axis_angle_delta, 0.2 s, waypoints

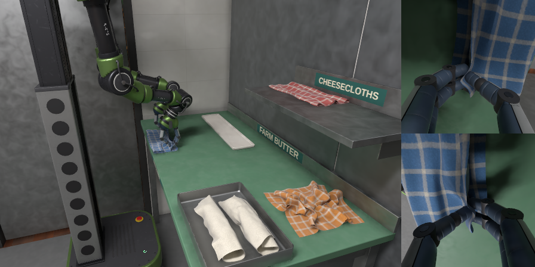R 335 -66 827, 2 0 -100, 100 0 2, 0, tips 0 -3 141, 12 8 145, -12 8 145. L 342 166 827, 1 0 -100, -100 0 -1, 0, tips 0 4 145, 12 -8 147, -12 -7 146. Base. Camera 103 -1269 1393, 28 88 -39, 95 -31 -1

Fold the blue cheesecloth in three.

right position: 0.4 0.0 0.0; gripper: 0.1; thumb: 0.0 -0.8 0.3; index: 0.0 0.3 0.0; middle: 0.0 0.3 0.0
left position: 0.4 0.1 -0.1; rotation: 0.35 -0.94 -0.07 0.3; thumb: 0.0 0.4 -0.1; index: 0.0 0.0 -0.1; middle: 0.0 0.0 -0.1
base: 0.0 0.1 0.0
